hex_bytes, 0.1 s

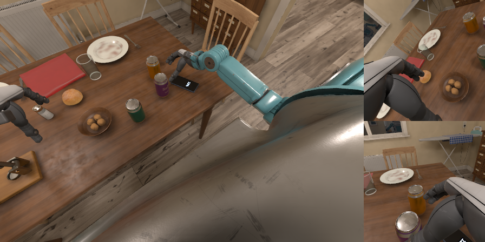R -50 474 500, -70 71 -9, -13 0 99, 90, tips 15 -6 124, 21 99 125, 4 100 125. L -370 348 194, 0 100 0, 29 0 -96, 96, tips 15 12 123, 21 -106 124, 4 -106 125. Camera 647, 0 88 47, 100 0 0

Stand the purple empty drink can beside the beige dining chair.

80A81D8228008008001018008008008008008008008008007FF800800800800800000800800800800800800800800800
